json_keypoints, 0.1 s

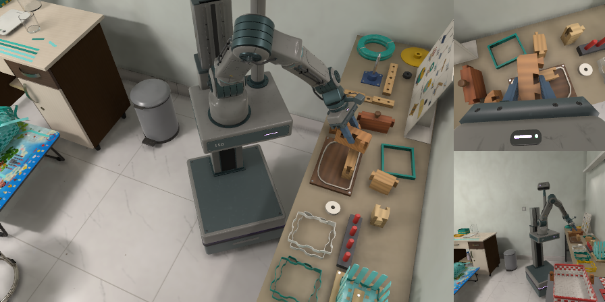R 328 370 143, 45 39 -81, 66 -75 0, 39. Base. Camera 1016 -167 1104, -61 9 -79, 22 97 -6
{"arm": {"points": [274.9, 323.4, 239.2, 308.5, 392.6, 142.5, 348.1, 348.2, 142.7]}, "base": [0.0, 0.0, 0.000]}

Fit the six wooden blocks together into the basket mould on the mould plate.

{"arm": {"points": [249.2, 320.5, 241.1, 276.8, 390.3, 144.3, 314.4, 358.4, 144.6]}, "base": [-0.1, 0.0, 0.000]}
